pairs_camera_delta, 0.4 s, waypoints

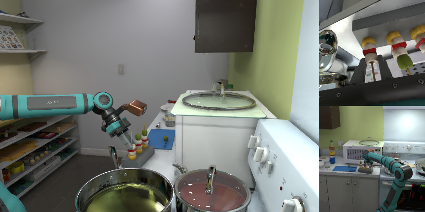R -120 168 990, 59 81 -3, 35 -22 91, 28. Base. Camera 491, -2 -97 -23

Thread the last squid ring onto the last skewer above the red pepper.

position x=+0 y=-3 z=+0 grip=+7 | base forward=+0 left=+0 turn_left=+0.0
